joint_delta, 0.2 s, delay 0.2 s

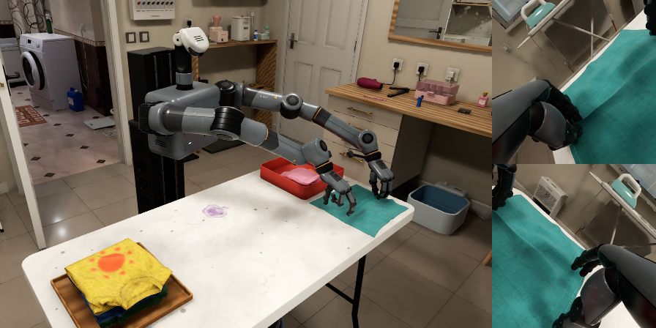R joints 100 20 -110 74 67 -58 101, 691 64 34, 4 -2 -100, 98 -20 4, 82, tips 17 -3 124, 28 96 125, 6 96 125, -13 40 67. L joints 78 44 -111 30 -19 37 126, 788 267 15, 6 -3 -100, -89 45 -7, 0, tips 18 -42 122, 24 -58 124, 6 -57 124, -14 -43 57. Torso joints 490. Base. Camera 982 -1097 735, -46 78 -43, 85 52 4

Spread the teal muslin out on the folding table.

R492494503472508508480494t500507501i500496500m500497500r500500499 L497496500493502502497500t502487495i499509497m500507497r500501500
